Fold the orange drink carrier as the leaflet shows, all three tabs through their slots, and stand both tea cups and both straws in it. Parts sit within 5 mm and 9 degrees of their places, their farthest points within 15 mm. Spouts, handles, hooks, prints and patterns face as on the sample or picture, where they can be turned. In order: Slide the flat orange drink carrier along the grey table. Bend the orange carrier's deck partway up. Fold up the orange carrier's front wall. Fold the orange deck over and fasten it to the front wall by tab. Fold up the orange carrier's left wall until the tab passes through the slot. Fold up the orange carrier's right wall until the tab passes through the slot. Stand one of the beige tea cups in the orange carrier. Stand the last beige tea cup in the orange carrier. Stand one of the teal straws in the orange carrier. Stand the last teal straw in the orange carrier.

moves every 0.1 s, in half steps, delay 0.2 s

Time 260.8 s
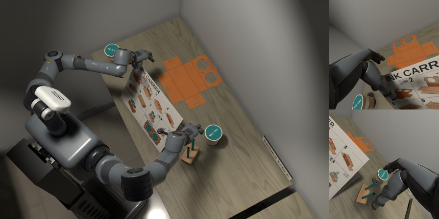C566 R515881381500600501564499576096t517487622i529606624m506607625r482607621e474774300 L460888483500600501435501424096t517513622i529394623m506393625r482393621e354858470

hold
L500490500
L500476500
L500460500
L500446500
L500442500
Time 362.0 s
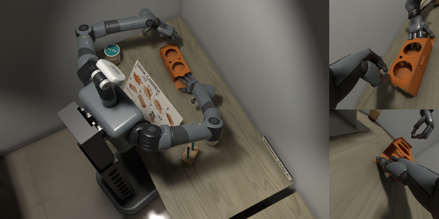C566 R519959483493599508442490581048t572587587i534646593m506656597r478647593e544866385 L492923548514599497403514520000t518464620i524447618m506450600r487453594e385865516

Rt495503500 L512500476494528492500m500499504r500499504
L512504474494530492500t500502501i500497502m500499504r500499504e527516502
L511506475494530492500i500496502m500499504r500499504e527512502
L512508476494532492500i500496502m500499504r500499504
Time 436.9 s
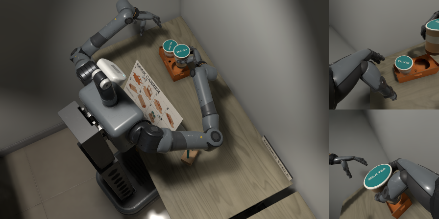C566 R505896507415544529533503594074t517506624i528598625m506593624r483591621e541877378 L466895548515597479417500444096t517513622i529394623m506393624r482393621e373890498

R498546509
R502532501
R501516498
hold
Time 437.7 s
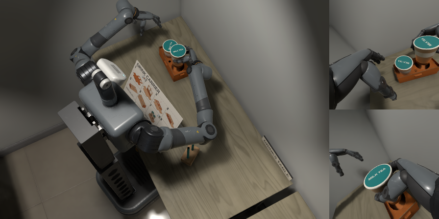C566 R501909514415544528533503594074t517506624i528598625m506593624r483591621e536883386 L466895548515597479417500444096t517513622i529394623m506393624r482393621e373890498

R500496497
hold
hold
Rt502519499m499493500
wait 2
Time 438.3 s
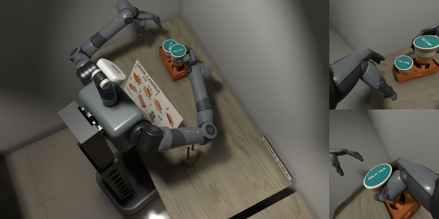C566 R501908514415544528533503594073t518506624i528597625m506593624r483591621e536883386 L466895548515597479417500444096t517513622i529394623m506393624r482393621e373890498

hold
hold
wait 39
Re507486501
Re520464504
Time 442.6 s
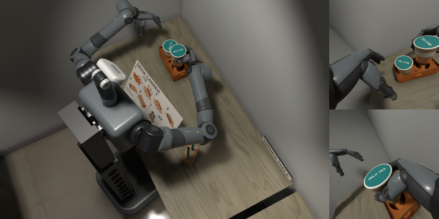C566 R501908514415544528533503594073t517506624i528597625m506594624r483591621e536883386 L466895548515597479417500444096t517513622i529394623m506393624r482393621e373890498

R501494498e526448506
Re523442509
R503494500e519442511
Re515448513
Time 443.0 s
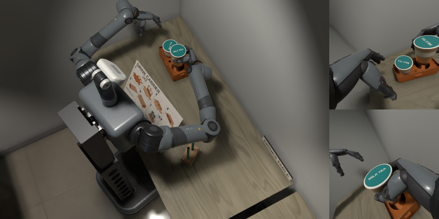C566 R501908514415544528533503594073t517506624i528597625m506594624r483591621e539876386 L466895548515597479417500444096t517513622i529394623m506393624r482393621e373891498

Re509464511
hold
hold
R501496498
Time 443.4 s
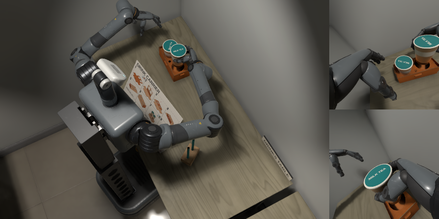C566 R501909514415544528533504594073t517506624i528597625m506594624r483591621e542866389 L466895548515597479417500444096t517513622i529394623m506393624r482393621e373891498

hold
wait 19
Rt502519499i500493501m499493500
hold
hold
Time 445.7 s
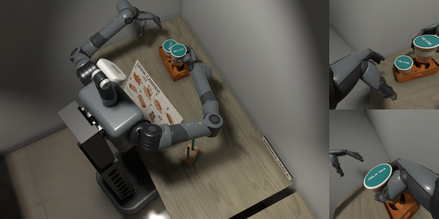C566 R501908514415544528533504594073t517506624i528597625m506594624r483591621e543865389 L466895548515597479417500444096t517513622i529394623m506393624r482393621e373891498

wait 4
Rt504519499i500494501m499493500
Ri500494501m499493500
Ri500494502m499492500
Rt504519499i500493502m499492500
Ri500493502m499493500
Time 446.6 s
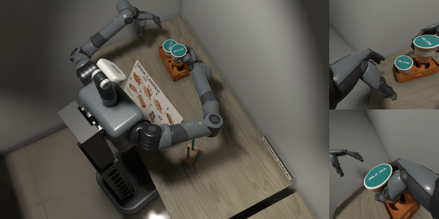C566 R501908514415544528533504594073t516506624i528597625m506594625r483591621e543865389 L466895548515597479417500444096t517513622i529394623m506393624r482393621e373891498

Ri500491501m499493500
Ri500491501m499493500
Ri500492501m499493500
Ri500493501m499493500
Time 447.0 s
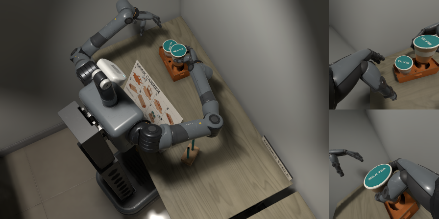C566 R501908514415544528533504594074t517506624i528599625m506594625r483591621e543865389 L466895548515597479417500444096t517513622i529394623m506393624r482393621e373891498

Ri500493501m499493500
Ri500493502m499493500
Ri500494502m499493500
R497506497503500500500i500493502m499493500
R493520496i500492501m499493500
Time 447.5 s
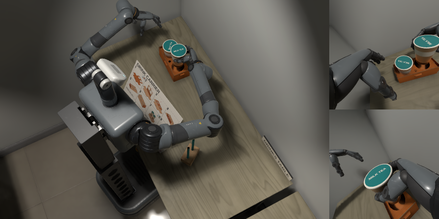C566 R501908514415544528533504594074t517506624i528598625m506594625r483591621e543865389 L466895548515597479417500444096t517513622i529394623m506393624r482393621e373891498

R491530495i500491501m499493500
R494532495503500500500i500492501m499493500
R497534497i500493501m499493500
R498540499i500493502m499493500
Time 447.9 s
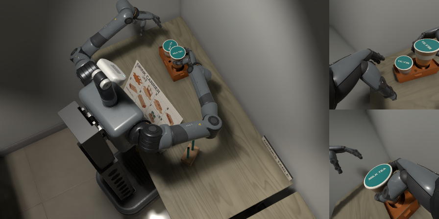C566 R500913514415544529533502594073t517506624i528597625m506594625r483591621e541869389 L466895548515597479417500444096t517513622i529394623m506393624r482393621e373891498

R500542497i500493502m499493500e486526504
R500544497i500493502m499493500
R500538500i500492501m499493500
R498530499i500491501m498493500
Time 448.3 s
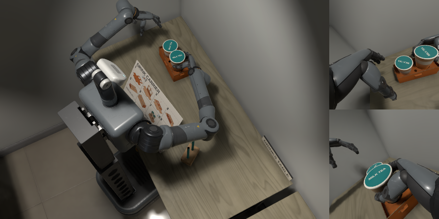C566 R499921513415543529533501595074t517506624i528598625m506594625r483591621e538876389 L466895548515597479417500444096t517513622i529394623m506393624r482393621e373891498

R498520499i500492501m498493500
R498516499i500493501m498493500
R497514497t504519499i500493502m498492500
Ri500493502m498492500
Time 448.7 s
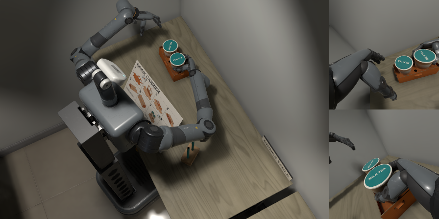C566 R500928514415543529533501594073t517506624i528597625m506594625r484590621e535882390 L466895548515597479417500444096t517513622i529394623m506393624r482393621e373890498

Ri500493502m498492500
Ri500491501m498493500
R500512497i500491501m498493500
Ri500492501m498493500r500502500
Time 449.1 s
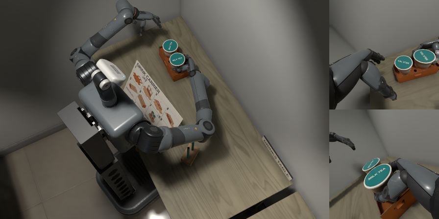C566 R500928514415543530533499594074t517506624i528599625m506594625r484590621e534883390 L466895548515597479417501444096t517513622i529394623m506393624r482393621e373890498

R498514499t502510500i500497501m499496500r500501500
Rt500499500i500501500m500499500r500499500
Ri500501500m500501500r500501500
Rt500499500i500502500m500502500r500502500
Rt500499500m500503500r500504500
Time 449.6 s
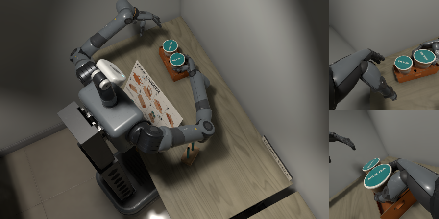C566 R500928514415543530533498594076t517504624i528599625m506594624r484590620e534883390 L466895548515597479417501444096t517513622i529394623m506393624r482393621e373891498

Rt500498500i500502500m500503500
Rt500487499i500504499m500508500r499511500
Rt500484498i500504499m500510500r498521500
Ri500504499r498523500
Rr498522498
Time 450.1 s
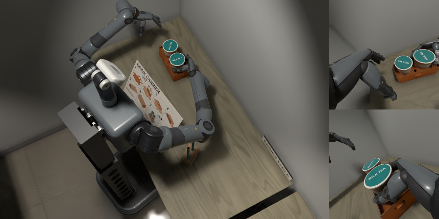C566 R499928514415543530533499594091t517496623i529605624m506601625r483591620e534883390 L466895548515597479417501444096t517513622i529394623m506393624r482393621e373891498

Rr498517496
Rr499513495
Rr499513495
Rr499512495
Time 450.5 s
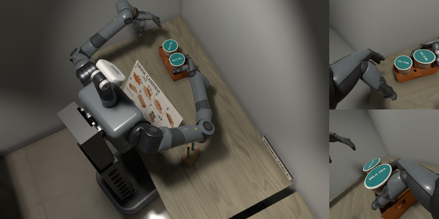C566 R499928514415543530533498594096t517487622i529607623m506607625r482606622e534883389 L465895548515597479417501444096t517513622i529394623m506393624r482393621e373890498

Ri500499500
hold
Rr500499500
Rr501494502
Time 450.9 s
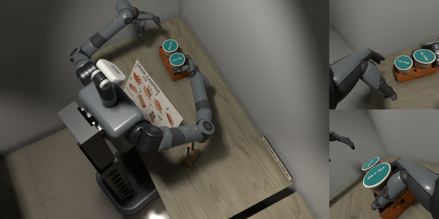C566 R500930514415543530533500594096t517487622i529606624m506607625r481618617e534884390 L466895548515597479417500444096t517513622i529394623m506393624r482393621e373891498

Rr501491503
Ri500504499r501489504
Rr501490504
Rr501489503
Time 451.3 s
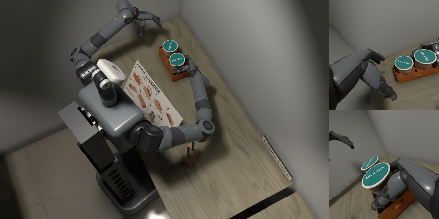C566 R500930514415543529533501594096t517487622i529603624m506607625r481615618e534883390 L466895548515597479417500444096t517513622i529394623m506393624r482393621e373890498

Ri500501500r501489503
Ri500499500r501494501
hold
hold
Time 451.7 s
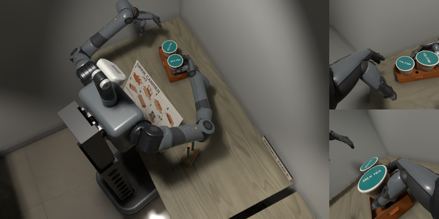C566 R499930514415543529533501594096t517487622i529607623m506607625r482605621e534883390 L466895548515597479417500444096t517513622i529394623m506393624r482393621e373890498

Rr500498501
hold
Rr500499500
Rr500499500
hold
Rr500499500
Rr500500501
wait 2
Rr500500499
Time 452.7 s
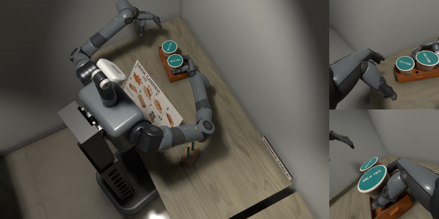C566 R499930514415543529533501594096t517487622i529602625m506607625r482606622e534883390 L466895548515597479417500444096t517513622i529394623m506393624r482393621e373890498

Rr500500499
hold
hold
Rr500501500
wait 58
R508494497 L502480494502502501500t500495501i500501500m500502500r500501500
R515488492 L506458487502504501500t500487502i499506502m500508501r501507500
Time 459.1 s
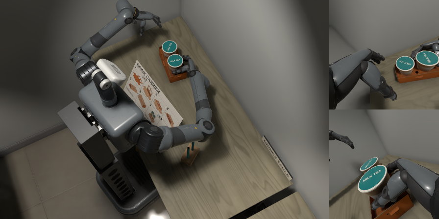C566 R499930514415543529533501594096t517487622i529603624m506607625r482607621e534883390 L466895548515597479417500444096t517513622i529394623m506393624r482393621e373890498

R520484488 L508436481502506501500t500482501i499511501m500513500r501512500
R523482488 L511422472502508501500t500485501i499515501m500513501r501511500
R530478486 L514414462503510500500t500488500m500512500r501511500
R534472485 L519412453503510500500t500487500i499510499m500512500r501511500
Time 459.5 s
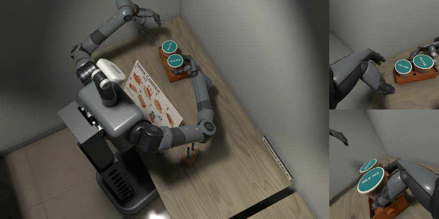C566 R503928512415543529533501594096t517487622i529603624m506607625r482607621e535882388 L467885545513597479415500447078t517498624i528403625m506403624r483402621e374888501

R544462482 L521414444504510501500t500485500i499511500m500512500r501511500
R551454478e522472477 L524418439504510501500i499512500m500512500r501511500
R547448466498500499500 L526426433502510501500t500497500i499512500m500512500r501512500
R542442454498498496500 L527430428502510501500t500499500i500505500m500505500r501511500
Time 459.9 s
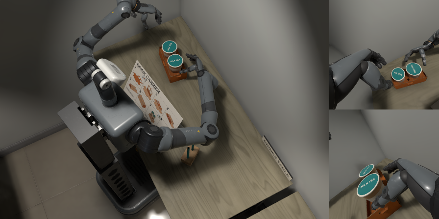C566 R512921509415543529533501594096t517487622i529603624m506607625r482607621e538880384 L471866534511598482412502453048t517482624i527418625m506418625r484416621e379880508

R539440439500496494500 L529436422503510500500t500499500i500505500m500505500r500505500
R538442425500496494500 L530442418503510500500t500494499i500503499m500501499r500503500e526450525
R541452414498498493500 L531450414503512500500t499500500i500502500m500502500e520438523
R543462410498498493500 L534456411503512500500t500497500i500503500m500502500
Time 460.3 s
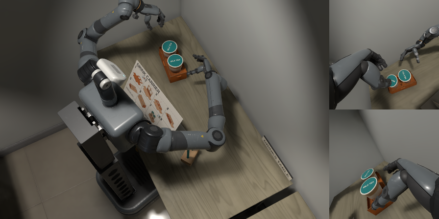C566 R521909497416547528532501595096t517487622i529603624m506607625r482607621e544871374 L477851518509598483408502460036t517479624i526427625m506427625r485427621e386871514

R544470409497496495500 L534462411503510500500t501490498i499507499m500504499
R545476407497496495500e497470424 L535466409502510501500t500501500i500501500m500501500
R545480407498496493500e493468428 L537470408502510501500i500498500m500499500
R546482406498496493500e487472431 L535474406503510500500t499506501
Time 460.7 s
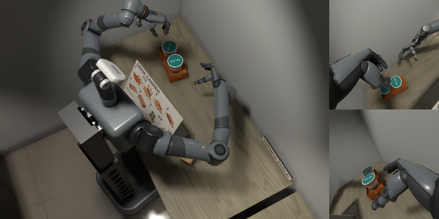C566 R531901477418551526531501595096t517487622i529604624m506607625r482607621e546864356 L484842498507599486406502467024t517472623i525432624m506430624r485428621e393859519

R548484404497496495500e484472436 L535480404501510498500
R546486403497496495500e481472439 L536486402501510498500
R545488404498496493500e480470446 L535492404503510500500
R548492404498496493500e477470446 L535496404503510500500
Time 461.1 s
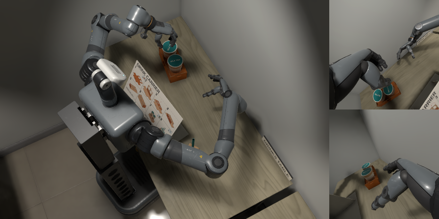C566 R542897456421556524529500596096t517487622i529604624m506607625r482607621e544856340 L492837477506599487403502475032t517478623i526429624m506429624r485428621e408850521

R548492404498496493500e478470458 L536500405503510500500
R548494404498496496500e480468462 L535504404502510501500
R548496404498496496500e480472468 L535508404502510501500
R546498403498498493500 L535514404503510500500
